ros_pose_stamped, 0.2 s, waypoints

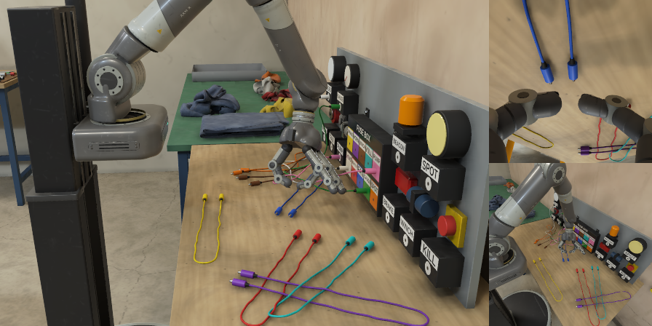R 505 -4 76, -16 -29 -94, 81 -58 4, 16, tips 0 -21 158, 30 124 157, 0 18 160, -30 125 156. Base. Camera 294 -1254 573, 6 95 -32, 100 -7 -1
pose: {position: {x: 0.5050, y: -0.0038, z: 0.0762}, orientation: {x: 0.879, y: 0.446, z: -0.141, w: 0.094}}
gripper: {position: 0.0161}
thumb: {thumb_x: 0.0000, thumb_y: -0.0212, thumb_z: 0.1578}
index: {index_x: 0.0303, index_y: 0.1244, index_z: 0.1569}
middle: {middle_x: 0.0000, middle_y: 0.0182, middle_z: 0.1601}
ring: {ring_x: -0.0303, ring_y: 0.1251, ring_z: 0.1564}
base: {forward: 0.0000, left: 0.0000, turn_left: 0.000}

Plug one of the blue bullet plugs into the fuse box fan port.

pose: {position: {x: 0.5096, y: -0.0040, z: 0.0732}, orientation: {x: 0.878, y: 0.449, z: -0.138, w: 0.095}}
gripper: {position: 0.0158}
thumb: {thumb_x: 0.0000, thumb_y: -0.0207, thumb_z: 0.1581}
index: {index_x: 0.0303, index_y: 0.1243, index_z: 0.1574}
middle: {middle_x: 0.0000, middle_y: 0.0179, middle_z: 0.1601}
ring: {ring_x: -0.0303, ring_y: 0.1259, ring_z: 0.1560}
